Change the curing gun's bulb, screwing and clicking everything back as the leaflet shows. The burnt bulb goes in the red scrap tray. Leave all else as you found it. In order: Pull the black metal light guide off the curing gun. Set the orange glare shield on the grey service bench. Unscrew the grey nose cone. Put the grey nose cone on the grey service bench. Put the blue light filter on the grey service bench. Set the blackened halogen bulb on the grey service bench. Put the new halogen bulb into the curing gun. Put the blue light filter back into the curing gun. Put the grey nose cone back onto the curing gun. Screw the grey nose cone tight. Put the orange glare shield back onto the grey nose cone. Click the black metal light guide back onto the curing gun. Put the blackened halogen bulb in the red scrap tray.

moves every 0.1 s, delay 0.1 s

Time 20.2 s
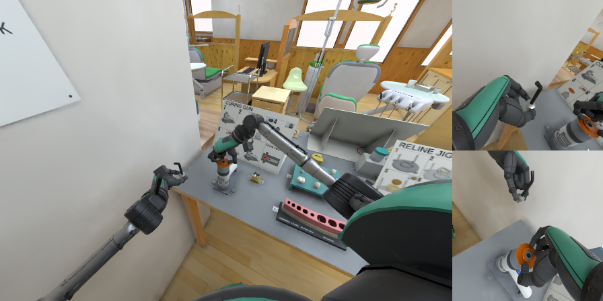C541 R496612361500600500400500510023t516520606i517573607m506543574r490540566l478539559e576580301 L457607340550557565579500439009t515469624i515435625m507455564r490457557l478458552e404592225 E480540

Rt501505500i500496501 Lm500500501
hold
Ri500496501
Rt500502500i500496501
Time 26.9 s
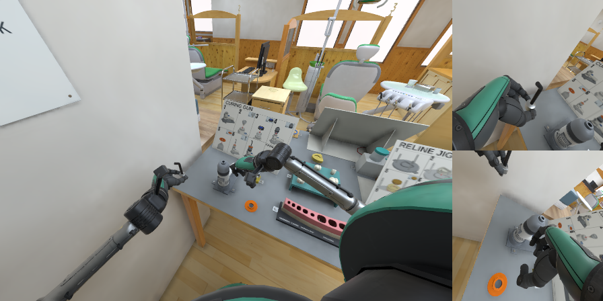C541 R514615346500600500436500577027t517517606i516576608m506543574r491540566l478539559e593587278 L458607339550557565579500439009t515470625i515435625m507455565r490458558l478459553e404592225 E480540

R486466511501520500500
R488472510500520500500
R490476509500520500500
R490481508500519500500 Lt499493498
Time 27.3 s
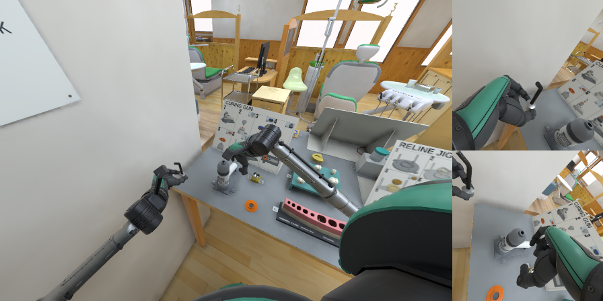C541 R508602350500600500461500592027t517517606i516576608m506543574r491540566l478539559e582589286 L458607339550557565579500439009t515470625i515435625m507455565r490458558l478459553e404592225 E480540

R489485508500519500500
R488490510500520500500
R487493511500520500500
R486497512500520500500
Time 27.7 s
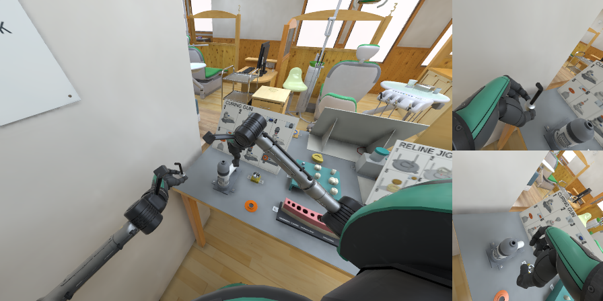C541 R504597354500600500485500599027t517517606i516576608m506543574r491540566l478539559e573590292 L458607339550557565579500439009t514470624i515435625m507455565r490458558l478459553e404592225 E480540

R486499512501519500500
R487502510501519500500
R490504509500520500500
R493507507500520500500
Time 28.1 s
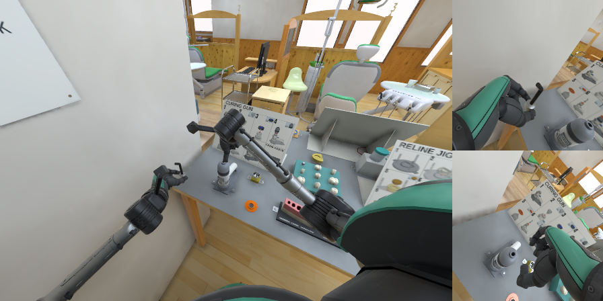C541 R498596359500600500516500599027t517517606i516576608m506543574r491540566l478539559e558590297 L458607339550557565579500439009t514470624i515435625m507455565r490458558l478459553e404592225 E480540

R495510504500519500500
R497512502501517500500
R499511501501515500500 Lt502493498
R500509500500511500500
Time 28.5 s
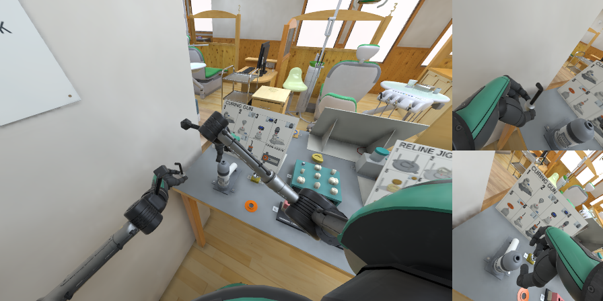C541 R496601360500600501541500591027t517517606i516576608m506543574r491540566l478539559e551591296 L458607339550557565579500439009t514470624i515435625m507455565r490458558l478459553e404592225 E480540

R500506499500507500500
R500503500
R501501500500501500500
hold
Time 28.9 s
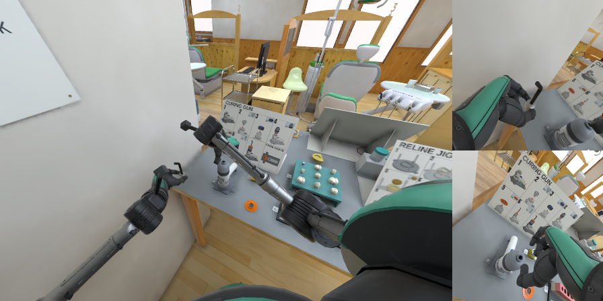C541 R496603360500600501549500587027t517517606i516576608m506543574r491540566l478539559e550591296 L458607339550557565579500439009t515469624i515435625m507455565r490458558l478459553e404592225 E480540

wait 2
Rt500498504i500503505m500500504
Rt501491512i501512514m499505522
Rt500481517i502523517m499528544
Rt498475513i504524511m500552545
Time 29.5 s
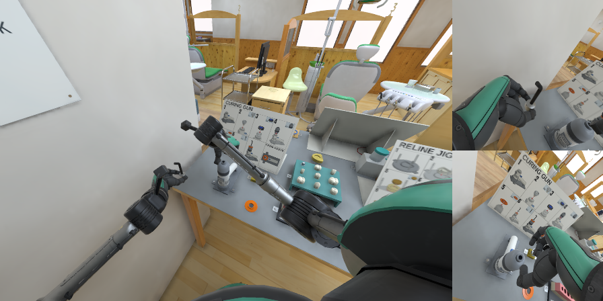C541 R496603360500600500549500587037t517512614i516585618m505544587r491540566l478539559e550591296 L458607339550557565579500439009t515469624i515435625m507455565r490458558l478459553e404592225 E480540

Rt501479505i505513503m501553528
Rt499489500i506506499m501538509
Rt499495499m501519501
hold
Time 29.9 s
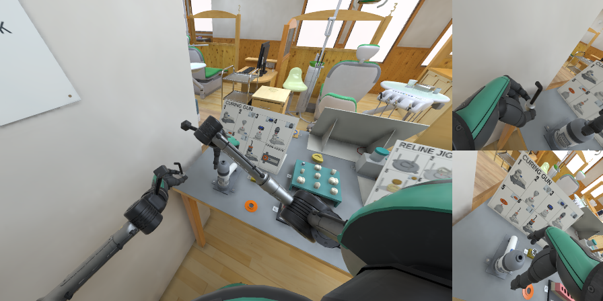C541 R496603360500600500549500587096t517489623i523602625m506601626r491540566l478539559e550591296 L458607339550557565579500439009t515469624i515435625m507455565r490458558l478459553e404592225 E480540

hold
R499504500t500503501i500497501m500498499
R499508500t500509501i500491501m500492499
R499510500t500511501i500488501m500489499
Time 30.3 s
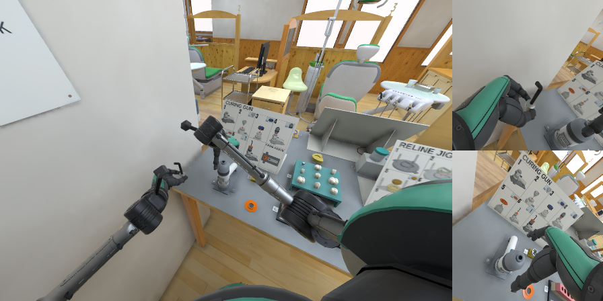C541 R496604360500600500549500587096t515489623i524604625m506605625r491540566l478539559e550592295 L458607339550557565579500439009t515469624i515435625m507455565r490458558l478459553e404592225 E480540

R500510500t500512500i500488500m500488500
R500509500t500511500i500490500m500487501
R500508500t500504500i500499500m500497500
R500509500t500516500i499493500m500492499r499500498l500500499
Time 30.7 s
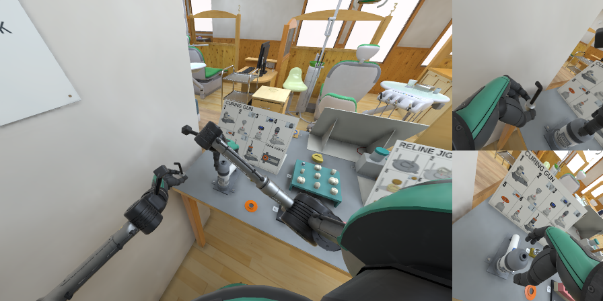C541 R496608360500600500549500587071t515504624i524589626m506590625r491540566l478539559e550593294 L458607339550557565579500439009t515469624i515435625m507455565r490458558l478459553e404592225 E480540

R500511500t500505500i500497500m500497500r499500500l501500500
R500513500m500495500
R500512500t500503500i500498500m500497500r500500501
R500511500t500498500i500499500m500499500
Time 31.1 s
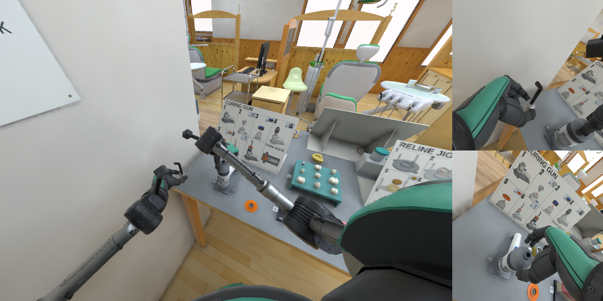C541 R496613360500600500549500587060t515511624i524586626m506585625r490540566l479539559e551594292 L458607339550557565579500439009t515469624i515435625m507455565r490458558l478459553e404592225 E480540

R500510500
R500508500
R500505499
R500502500
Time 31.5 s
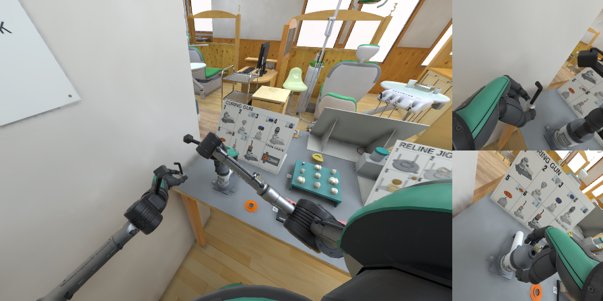C541 R496617360500600500549500587060t515510624i524585626m506585625r490540566l479539559e551595291 L458607339550557565579500439009t515469624i515435625m507455565r490458558l478459553e404592225 E480540

hold
hold
Rt500503500i500498500m500497500
Rt500505500i500496500m500495500
hold
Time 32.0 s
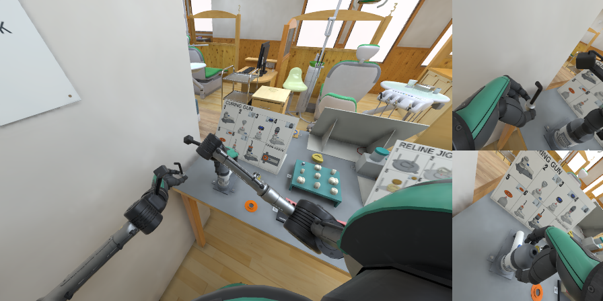C541 R496617360500600500549500587058t515510624i524584626m506583625r490540566l479539559e551595291 L458607339550557565579500439009t515469624i515435625m507455565r490458558l478459553e404592225 E480540

Rt500504500i500495500m500495500
Rt500504500i500495500m500495500
Ri500495500m500495500
Rt500499500i500495500m500499500
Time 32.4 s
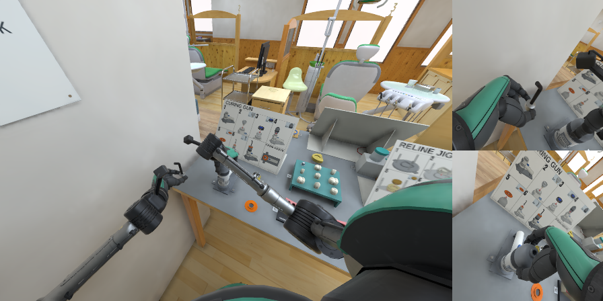C541 R496617360500600500549500587048t515514624i524578626m506578625r490540566l479539559e551595291 L458607339550557565579500439009t515469624i515435625m507455565r490458558l478459553e404592225 E480540

Ri500498500
Rt500513498i499494499m500494498r500500499l500500499
R500500499t502527494i499487497m500487496r500500497l500500497
Rt503537490i498482496m500483495
Rr500500497
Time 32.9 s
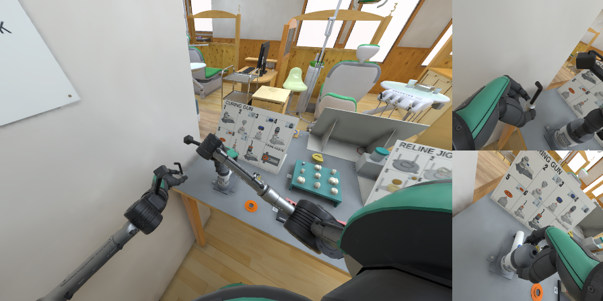C541 R496617360500600500549500587045t516516624i524575625m506576625r490540564l479539558e551595291 L458607339550557565579500439009t515469624i515435625m507455565r490458558l478459553e404592225 E480540

Rt502536490i498481496m499481495r500500497l501501498
Rl501501498
Rr500500497l501501498
R500500499500499500500i498481495r500501497l500500498
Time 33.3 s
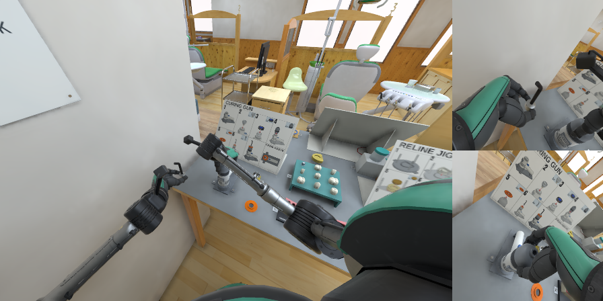C541 R496617360500600501549500587044t515516624i524575625m506576625r490540560l479540555e551595291 L458607339550557565579500439009t515469624i515435625m507455565r490458558l478459553e404592225 E480540

R501500499500494500500
R501500500500489500500m500482494r500501497l500500498e514498501
R501500500500486499500
R500499500500485500500
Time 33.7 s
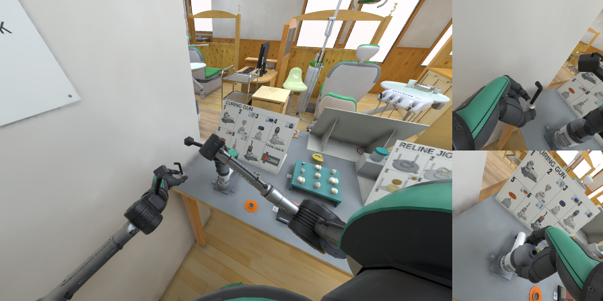C541 R496617361500600500540500591044t519516625i523575625m505574625r490541558l479540553e554595291 L458607340550557565579500439009t515469624i515435625m507455565r490458558l478459553e404592225 E480540

R500500500500485500500t497537489m500484495r500501499l500501499
R499500500500482500500
R499500500500471500500t495537489l500501499
R499500499500459500500m501484495r499501499
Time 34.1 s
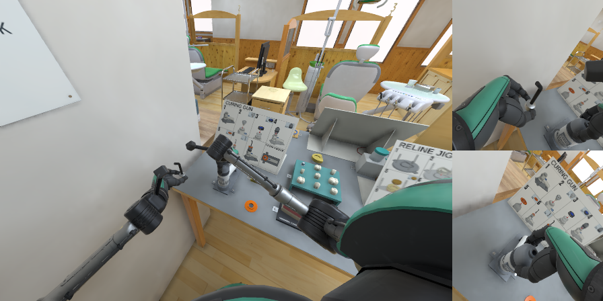C541 R496617361500600500511500599044t519516625i523575625m505574625r490542556l478541552e563594291 L458607340550557565579500439009t515469624i515435625m507455565r490458558l478459553e404592225 E480540

R500500499500452500500
R500500500500450500500
R501500500500451500500
R501500500500451500500
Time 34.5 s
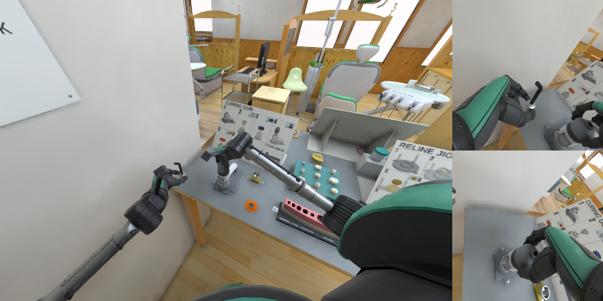C541 R496617361500600500445500584044t513516624i524574625m506576625r490542556l478542551e577588292 L457607340550557565579500439009t515469624i515435625m507455565r490458558l478459553e404592225 E480540

R501500500500451500500
R501500501500451500500
R501501501499451500500t504536489i498483496m499482494r500501500
R501500502499451500500
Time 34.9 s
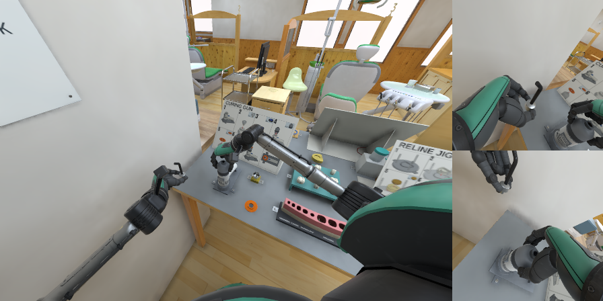C541 R496617360500600501404500529044t513516624i524574625m506576625r490542556l478542551e580581299 L457607340550557565579500439009t515469624i515435625m507455565r490458558l478459553e404592225 E480540

R500500502499451500500
R500501501499451500500
R500501501500451499500
R500501501500451499500
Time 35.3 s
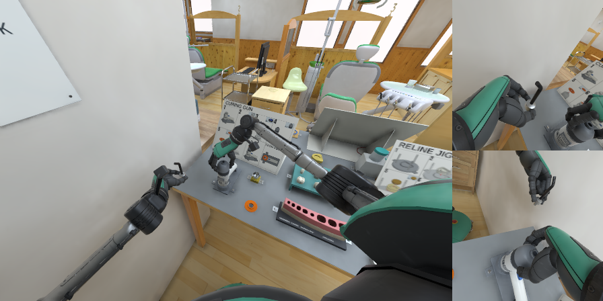C541 R496617360500600501408500462044t515516624i524574625m506575625r490543556l478542551e568575308 L457607340550557565579500439009t515469624i515435625m507455565r490458558l478459553e404592225 E480540

R499501501499451499500
R499501501499451499500 L499500500
R499501501500451499500
R499500501500454498500t500528493i499486497m500487496
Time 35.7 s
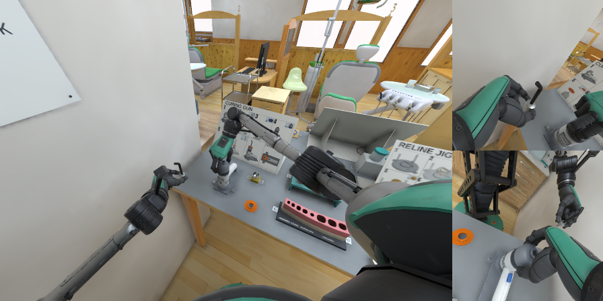C541 R496617360499600501446500416044t516516624i524575625m506575625r490543556l478542551e555569314 L457607339550557565579500439009t515469624i515435625m507455565r490458558l478459553e404592225 E480540

R499500501500470498500t500510499i500495499m500495499
Rt500499500i500501500m500501500
R499501500500497499500t499498500
Rt499498500i499501500m500501500
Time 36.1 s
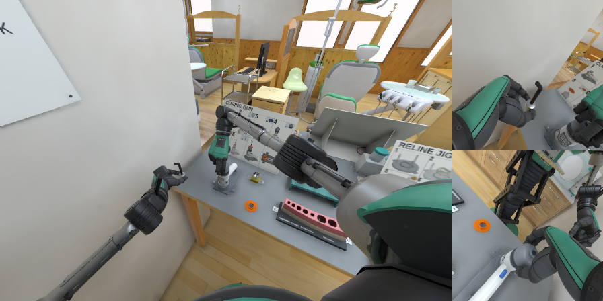C541 R496617360499600500478500402048t517514625i524577625m506577625r490543556l478542551e543562317 L457607339550557565579500439009t515469624i515435625m507455565r490458558l478459553e404592225 E480540

Rt499498500i499502500m500502500
Rt499495499i500505500m500506500r500499501l500499501
R500499500t499494500i500508500m500508500r500500503l500500503
Rt499497500i500506500m500505500r500499504l500499503
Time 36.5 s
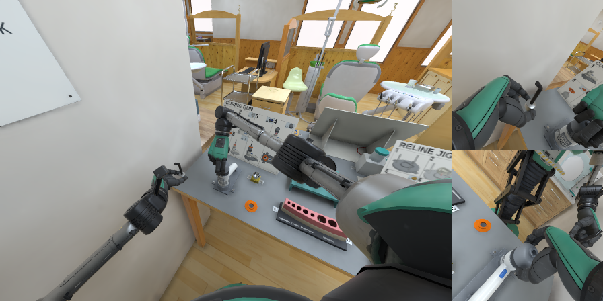C541 R496617360500600500479500402054t516511624i524580625m506581625r490542556l478541552e543562317 L457607339550557565579500439009t515469624i515435625m507455565r490458558l478459553e404592225 E480540

Ri500502500m500501500r500497505l501497504
Rt499502500r500498506l501498505
Rr500500504l500500503
R500500500500504500500r500501503l500501503
